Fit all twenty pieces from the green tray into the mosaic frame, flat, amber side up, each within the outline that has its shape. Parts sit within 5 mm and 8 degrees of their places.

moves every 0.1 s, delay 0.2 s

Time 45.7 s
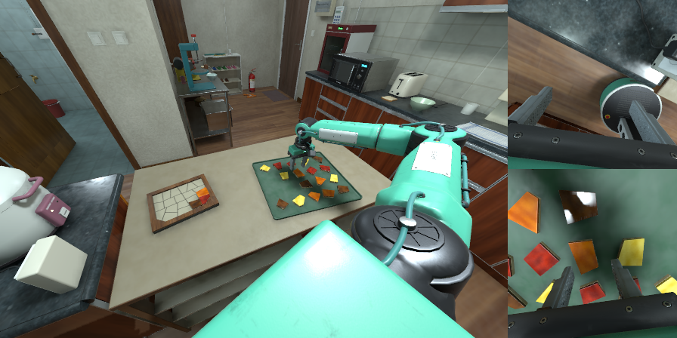C542 R553638408500600500409500459054e616560342 L339592246500600500579500562110e355551154 E462542

R501501499
hold
hold
R500499499
hold
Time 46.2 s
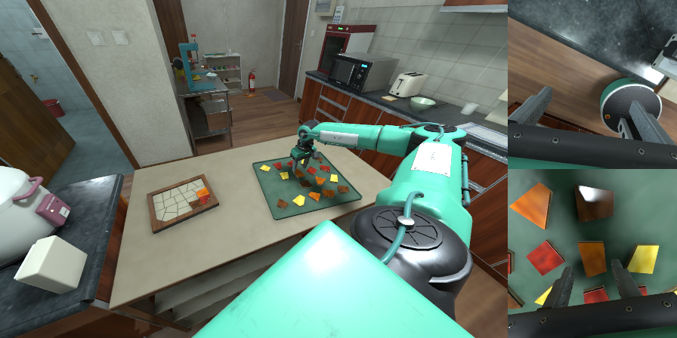C542 R554640409500600500410500457054e616560342 L340592246500600500579500562110e355551154 E463542

R499499499
R498499498
hold
R500499499
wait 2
R500502499500500500494
R500506499
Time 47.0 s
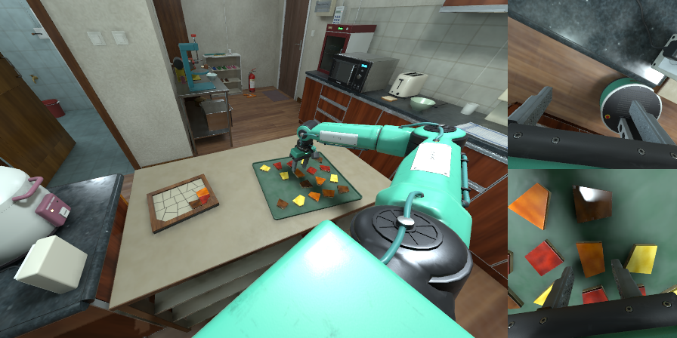C542 R554640408500600500410500457054e616560342 L340592246500600500579500562110e355551154 E463542

R501509499
R501509499
R500507499
R500505499
hold
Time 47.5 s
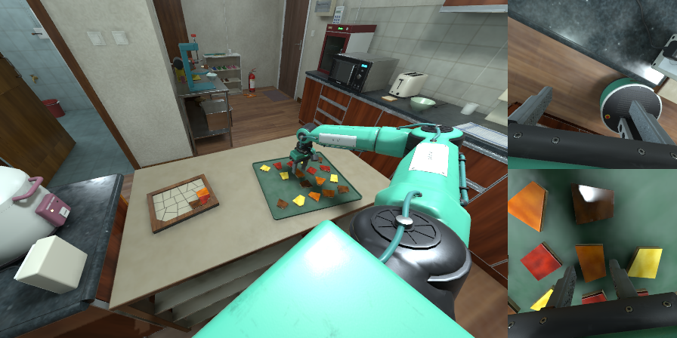C543 R554644408500600500410500457048e615561343 L340592246500600500579500562110e355551154 E463542

hold
hold
hold
R500499499500500500460
R500499499500500500460
R500499499500500500460
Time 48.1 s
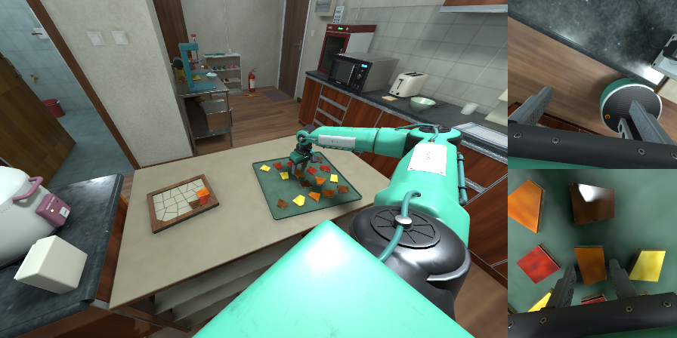C542 R554645408500600500410500457044e615561343 L340592246500600500579500562110e355551154 E463542

R501499499500500500490
R501499499500500500490
R500499499500500500490
R500499499
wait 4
R500491499
R498483498500501500500
R484478492501506500500
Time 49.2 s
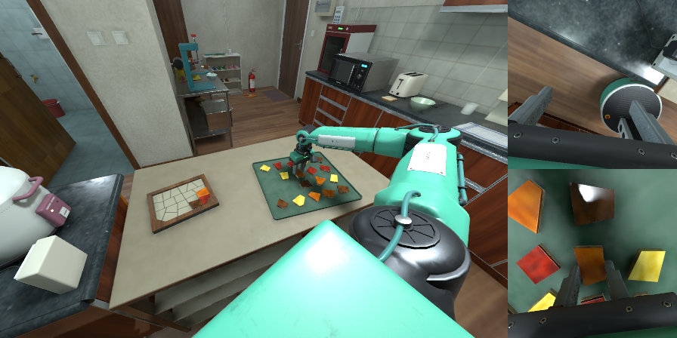C543 R554645408500600500410500457034e615561343 L340592246500600500579500562110e355551154 E463542

R467477485501511500500
R455481479500515500500e487501513
R451487477500517500500e483500516
R449490477500517500500
R449492476500518501500
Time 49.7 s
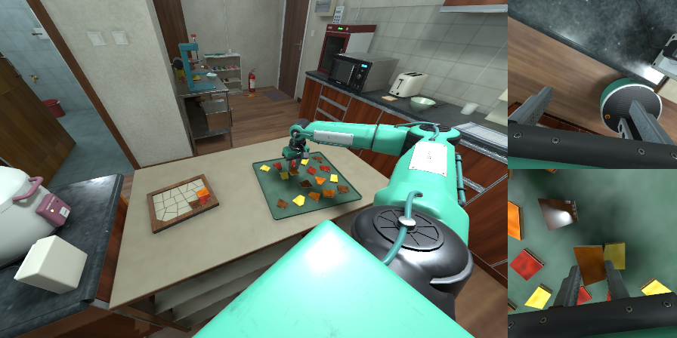C542 R539635402500600500404500474035e611560347 L339592246500600500579500562110e355551154 E462542

R449494476500518501500
R449494476500518501500
R449495476500518500500
R449496476500518501500
R449496476500518501500
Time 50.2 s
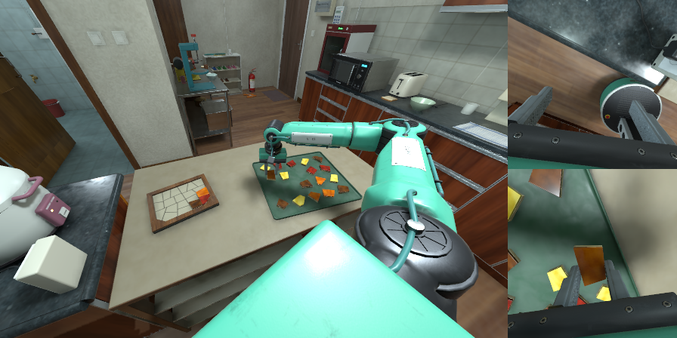C542 R512631389500600500400500506035e596564357 L340591246500600500579500562110e355551154 E462542

R449496476500518501500e459504519
R449497476500518501500
R449498476500518501500
R449499476500518500500
R449499476500518500500
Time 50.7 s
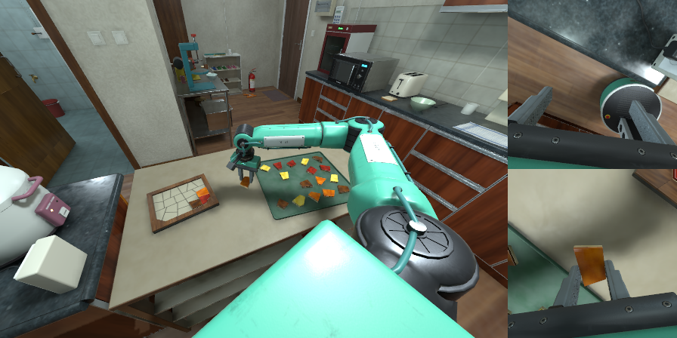C542 R484629376500600500408500539035e574567366 L340591245500600500579500562110e356551154 E463542

R449499476500517501500
R449500476500517501500e448503506
R450501476500518501500e447503503
R450502476500518501500
R450503477500518501500
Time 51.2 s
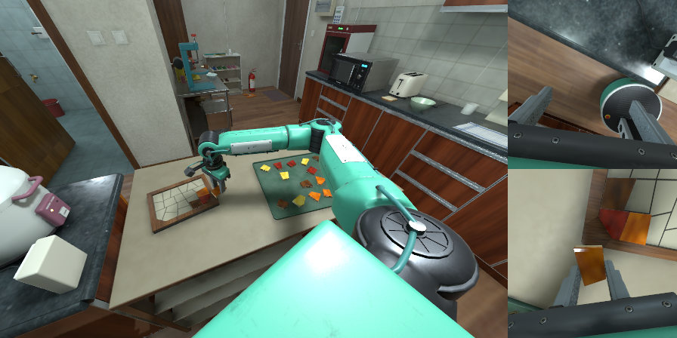C543 R456629363501600500425500567035e546569370 L340591245500600500579500562110e356551154 E462542

R452505478500517501500
R459508481500514501500
R468511485500511501500
R482512491500507500500
R494510496
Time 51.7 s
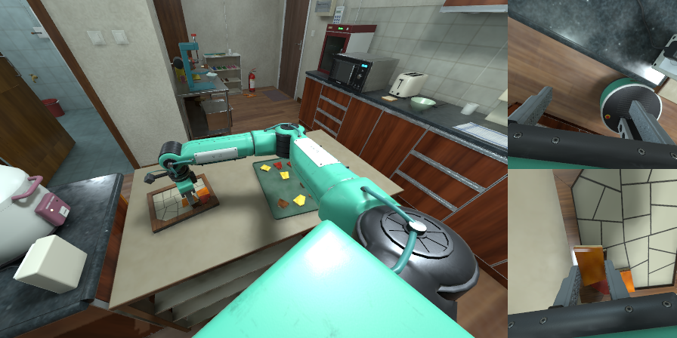C542 R432633352500600500448501586035e523574366 L340591245500600500579500562110e356551154 E463542

R501506499
R502501500500500501500
hold
hold
hold
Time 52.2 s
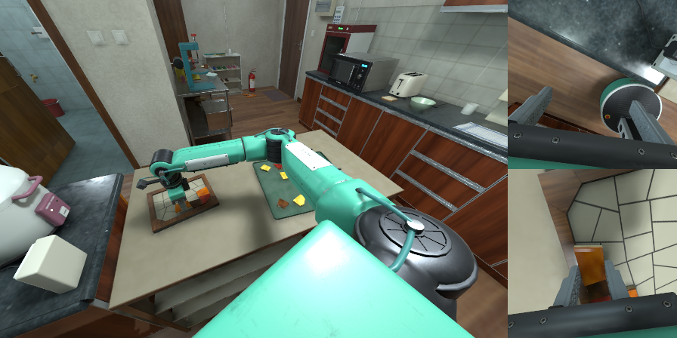C542 R428636350500600500452500588035e520576365 L340591245500600500579500562110e356551154 E462542

hold
R502499500
R503500500
hold
hold
hold
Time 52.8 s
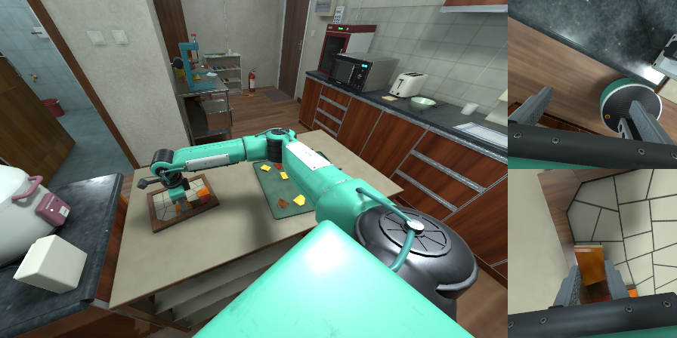C542 R429637350500600500452500588035e521576366 L340591245500600500579500562110e356551154 E463542

R501500499
R501502499
R501504499
R502505500
R502505500
R503504500
R502504500
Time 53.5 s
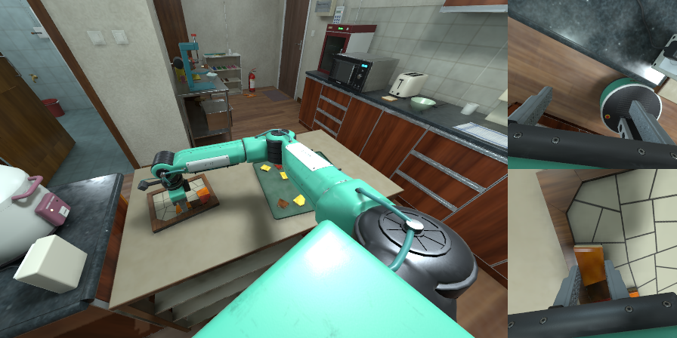C542 R429639350500600500452500588035e521577365 L340591245500600500579500562110e356551154 E463542

R502504500
R502503499
hold
hold
hold
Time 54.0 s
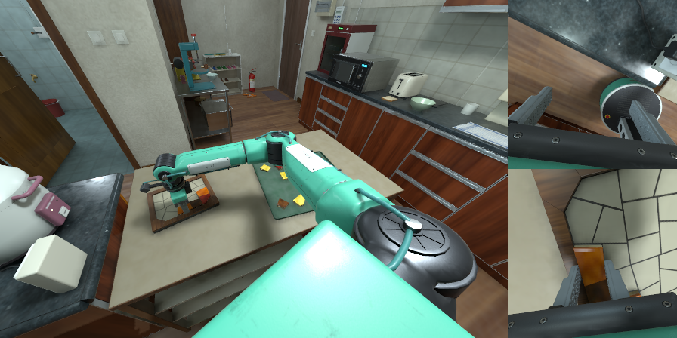C542 R429641350500600500452500588035e521578365 L340591245500600500579500562110e356551154 E463542

R501499499500500500510
R501499499500500500508
hold
hold
hold
hold
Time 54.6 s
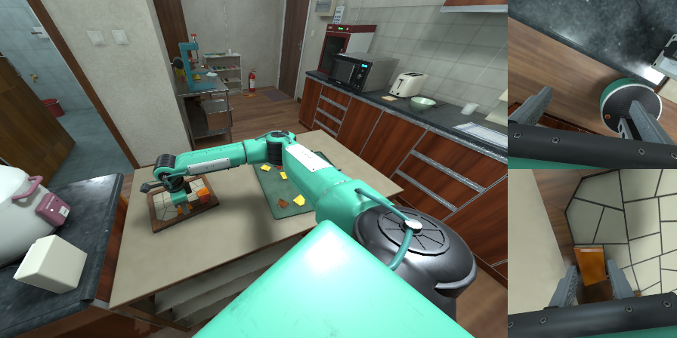C542 R429641350500600500452500588043e521578365 L340591245500600500579500562110e356551154 E463542

R502493501500500500515
R506486502
R521482509500502500500
R536484516500503500500
R546488521500503500500
R549492522500503500500
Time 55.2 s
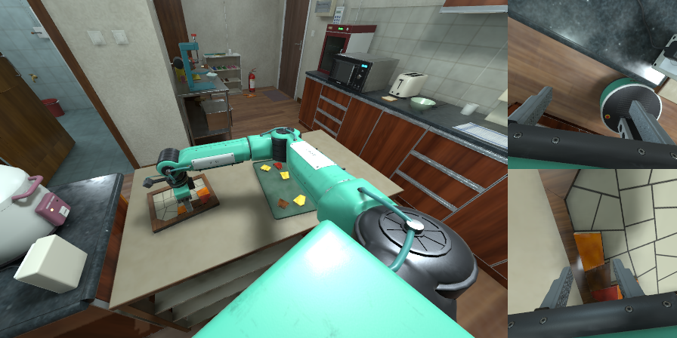C542 R437635354500600500454500589058e530575368 L340591245500600500579500562110e356551154 E463542

R549494523500504500500
R549495522500504500500
R550496522500503500500
R549497522500503500500
R549497523500504499500
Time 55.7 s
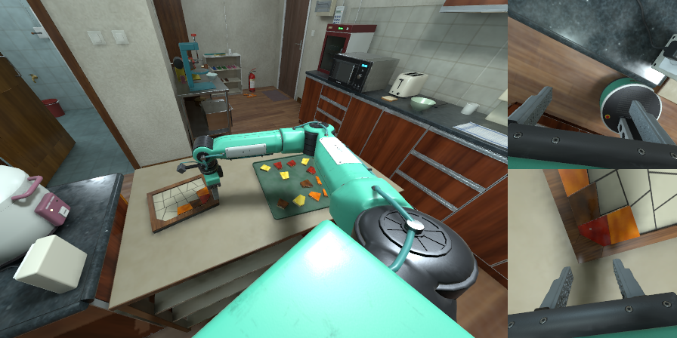C542 R462632366500600500460500592058e556572369 L340591245500600500579500562110e356551154 E463542

R549497523500504499500e543489492
R550498523500503500500
R549499522500503500500
R550500521500504499500
R549500522500504499500
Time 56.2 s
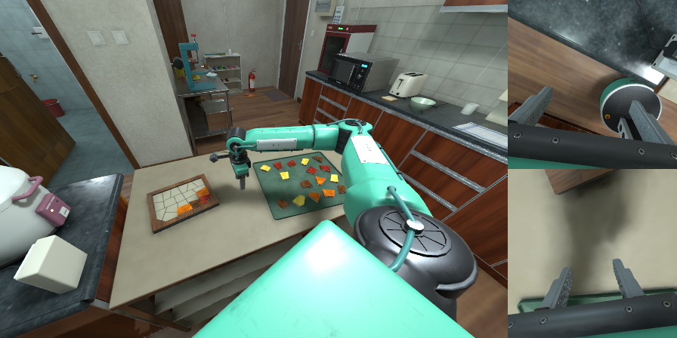C542 R488632379500600500466500594058e580568364 L340591245500600500579500562110e356551154 E463542

R549500523500503500500
R549501523500503500500
R549502522500504500500
R549503522500504499500
R548504521500503499500
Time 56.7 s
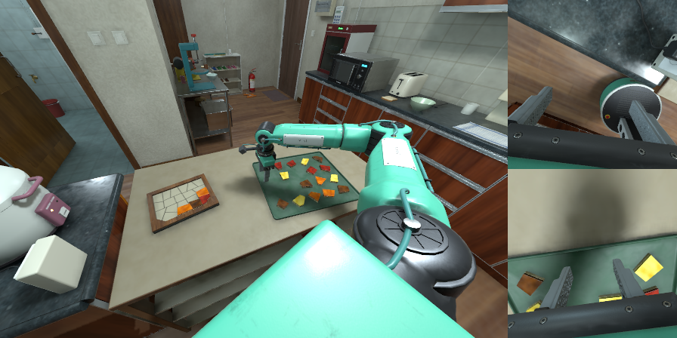C542 R514632391500600500472500596058e600565355 L340591245500600500579500562110e356551154 E463542

R546506520500503500500
R540508518500503500500
R532510514501502500500
R518511508501501500500
R507509503
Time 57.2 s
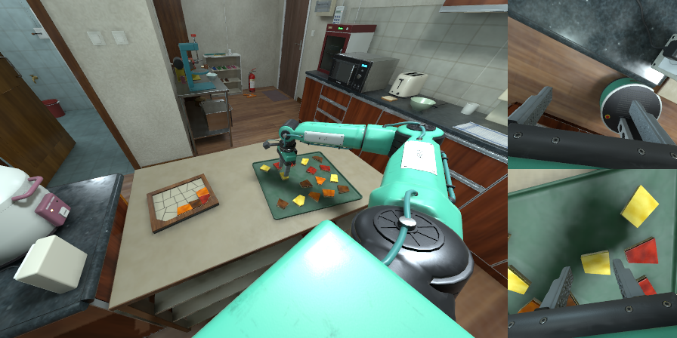C542 R536637402500600500477500597058e610562347 L340591246500600500579500562110e355551154 E462542

R501505500
hold
hold
hold
hold
R500499499
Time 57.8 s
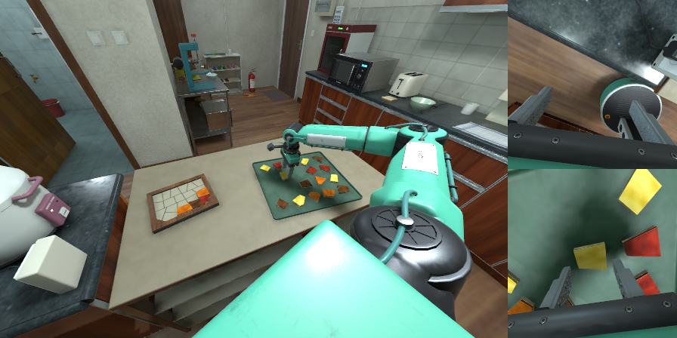C542 R538639403500600500478500597058e610563347 L340591246500600500579500562110e355551154 E463542

R499499499
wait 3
R500502499
R500506499
R500509499
R500510499
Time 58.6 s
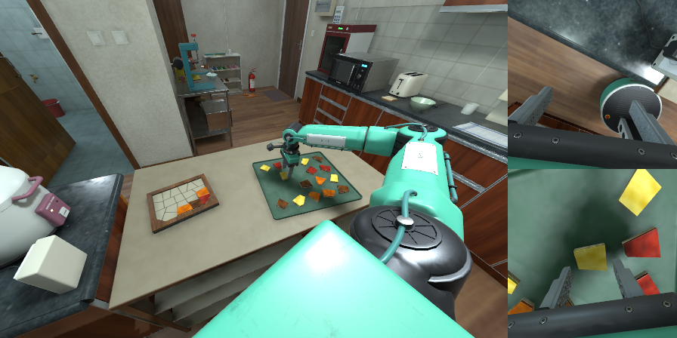C542 R537640402500600500478500597058e610563347 L340591246500600500579500562110e355551154 E463542

R501508499
R501505499
hold
hold
R500499499
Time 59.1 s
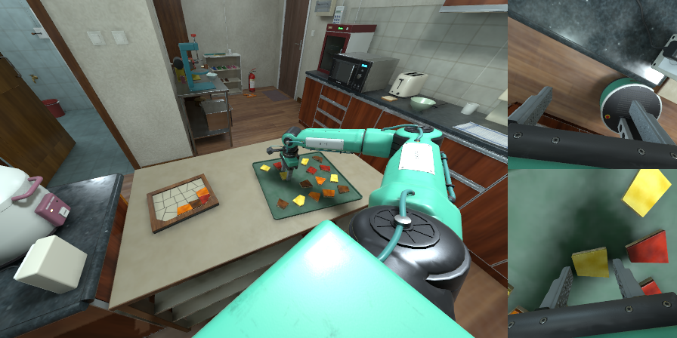C542 R537645402500600500478500598058e609564348 L340591246500600500579500562110e355551154 E463542

hold
R500499499500500500460
R500499499500500500460
R500499499500500500460
R500499499500500500490
R501499499500500500490
R501499500500500500490
hold
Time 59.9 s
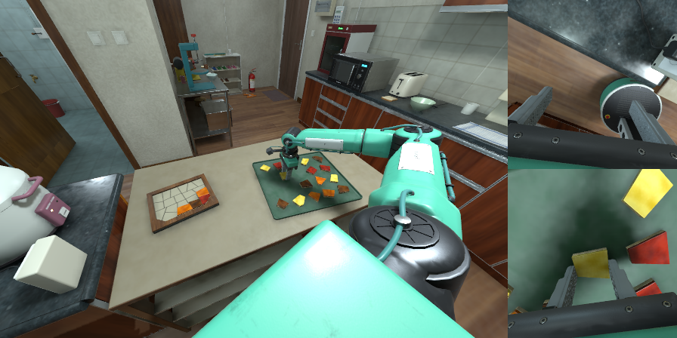C542 R537645402500600500478500598045e609564348 L340591246500600500579500562110e355551154 E463542

R500499499
hold
hold
hold
R500491499
R498483498500501500500
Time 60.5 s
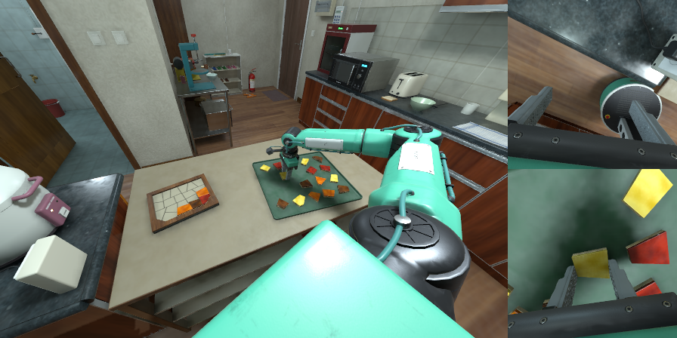C542 R537645402500600500478500598045e609564348 L340591246500600500579500562110e355551154 E463542

R484477494500505500500e495494505
R468476488500510500500
R456480484500514500500
R450487481500516500500
R448490480500516500500
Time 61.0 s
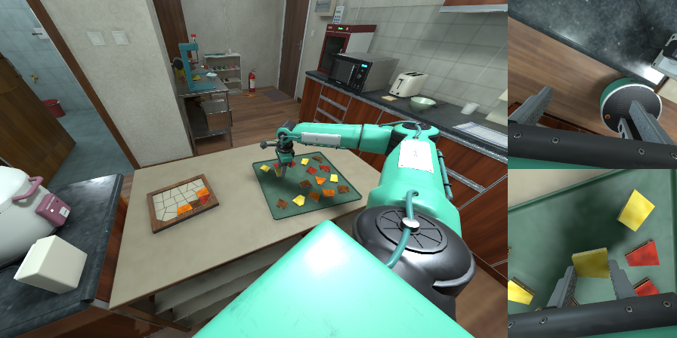C542 R525635398500600500491500600045e605563351 L340591246500600500579500562110e355551154 E462542

R448491480500516501500
R448493480500516501500
R448494480500516500500
R448495480500516500500e456505519
R448496480500516501500e455503517
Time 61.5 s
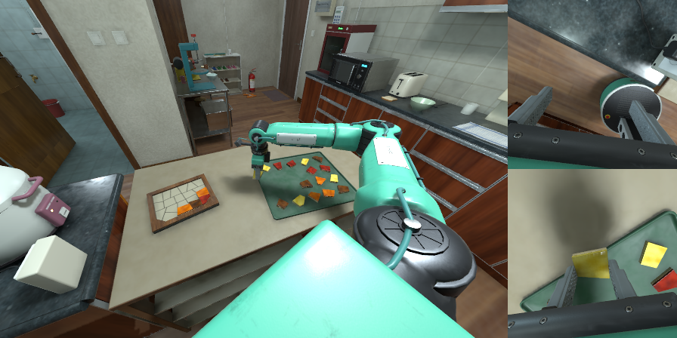C542 R497631387500600500521500598045e587567361 L340591246500600500579500562110e356551154 E462542

R448496480500516501500
R448497480500516501500
R448499480501516500500
R448500480501516500500
R448500480500516501500
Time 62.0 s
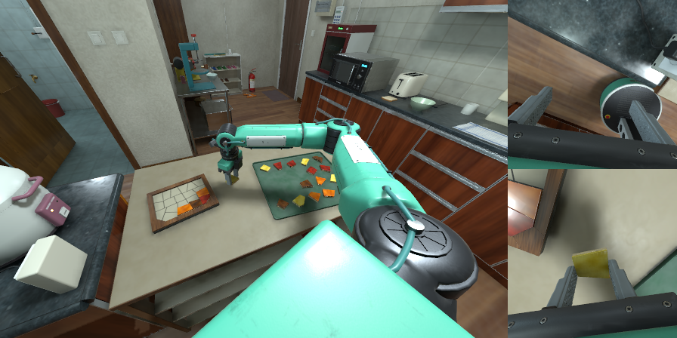C543 R469629377500600500549500587045e562570369 L340591245500600500579500562110e356551154 E463542

R449501481500516501500
R449503481500516501500
R450505481500515501500
R458509483500513501500
R468512487501510500500
